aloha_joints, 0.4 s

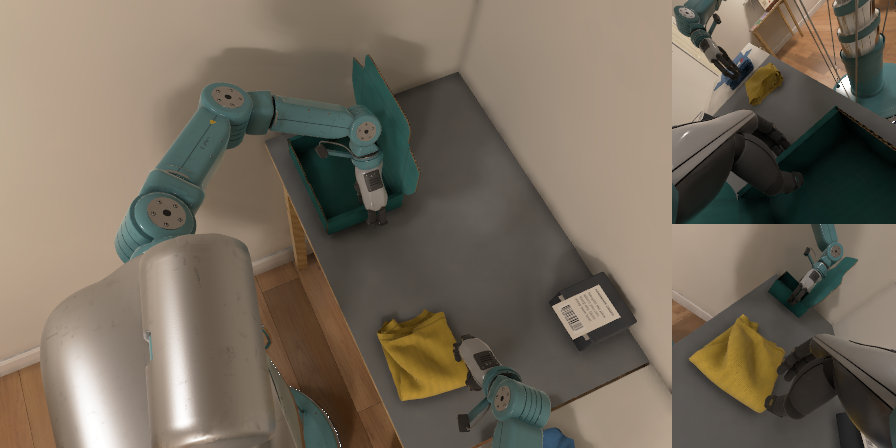R joints 62 32 -74 87 82 -53 -35, 477 -67 88, 0 0 -100, 18 98 0, 34, tips 15 22 124, 21 71 125, 4 71 125. L joints 62 56 -78 72 111 -63 -87, 458 339 49, 0 10 -100, -1 100 10, 36, tips 15 -21 124, 21 -72 125, 4 -72 125. Torso joints 345. Base. Camera 149 -199 1254, 17 40 -90, 92 -40 0
[1.078, 0.972, -1.370, 1.263, 1.933, -1.092, -1.516, 0.37, 0.015, -0.021, 0.124, 0.021, -0.072, 0.125, 0.004, -0.072, 0.125, 1.074, 0.554, -1.292, 1.514, 1.436, -0.929, -0.619, 0.36, 0.015, 0.022, 0.124, 0.021, 0.071, 0.125, 0.004, 0.071, 0.125, 0.345, 0.000, 0.000, 0.000]

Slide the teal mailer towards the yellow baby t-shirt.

[1.079, 0.972, -1.370, 1.265, 1.932, -1.092, -1.514, 0.26, 0.015, -0.027, 0.124, 0.021, -0.066, 0.125, 0.004, -0.065, 0.125, 1.074, 0.554, -1.292, 1.514, 1.436, -0.930, -0.619, 0.36, 0.015, 0.022, 0.124, 0.021, 0.071, 0.125, 0.004, 0.072, 0.125, 0.345, 0.000, 0.000, 0.000]
